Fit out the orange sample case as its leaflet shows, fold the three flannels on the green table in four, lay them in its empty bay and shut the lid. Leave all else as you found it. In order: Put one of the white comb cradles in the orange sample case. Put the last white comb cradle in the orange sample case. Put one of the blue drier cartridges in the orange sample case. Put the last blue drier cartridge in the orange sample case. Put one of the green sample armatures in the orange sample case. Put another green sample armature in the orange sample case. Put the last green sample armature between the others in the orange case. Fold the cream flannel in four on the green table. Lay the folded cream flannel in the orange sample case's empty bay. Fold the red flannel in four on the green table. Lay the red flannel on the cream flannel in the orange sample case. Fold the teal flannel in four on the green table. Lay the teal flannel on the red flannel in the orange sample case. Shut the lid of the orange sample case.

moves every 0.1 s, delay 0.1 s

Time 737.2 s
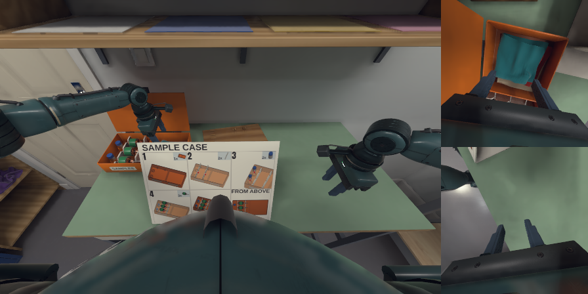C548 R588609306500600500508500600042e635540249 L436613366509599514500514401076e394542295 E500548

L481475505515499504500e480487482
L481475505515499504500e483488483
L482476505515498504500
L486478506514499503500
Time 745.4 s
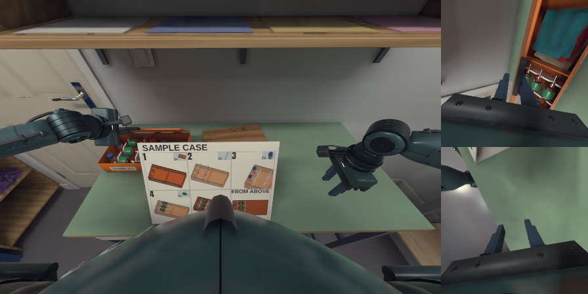C548 R588609306500600500508500600042e635540249 L414593355500565576500576435023e369540256 E500548

L499509491503500500500
L499508492503500500500
L500508493503500501500
L500509493503500500500
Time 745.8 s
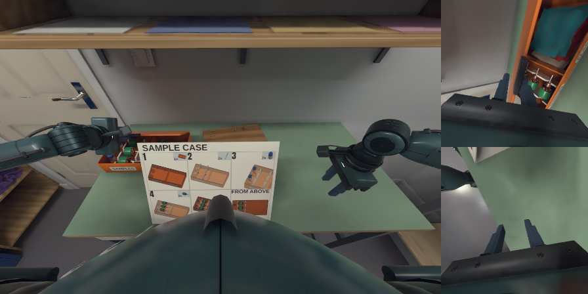C548 R588609306500600500508500600042e635540249 L414597351500562579499579438023e368541253 E500548

L500509493503500500500
L500510492503500500500
L500511492504500500500
L500512492504500500500
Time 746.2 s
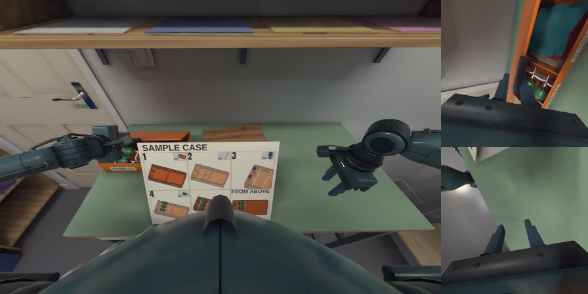C548 R588609306500600500508500600042e635540249 L414601348500558582500582442023e368542251 E500548

L500512492504500500500
L500511493505500500500
L500510494505500500500
L500509495504500500500
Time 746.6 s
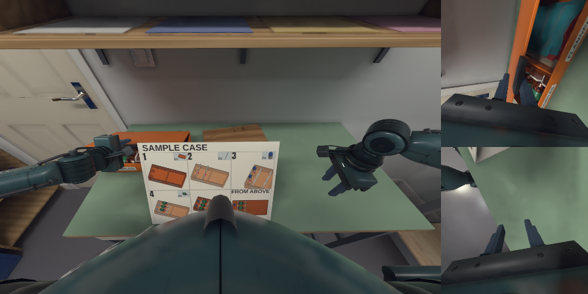C548 R588609306500600500508500600042e635540249 L414605345500553585500585447023e368544250 E500548

L500509495504500500500
L500510495504501501500
L500510495504501500500
L501511495504500500500
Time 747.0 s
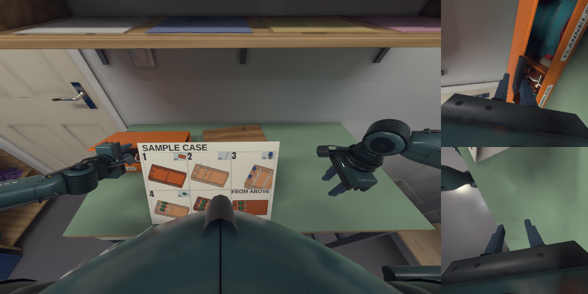C548 R588609306500600500508500600042e635540249 L414610343500548588499588452023e368545250 E500548

L501513495505500500500
L501513496505500500500
L500513496505500500500e502505507
L500512497505500500500
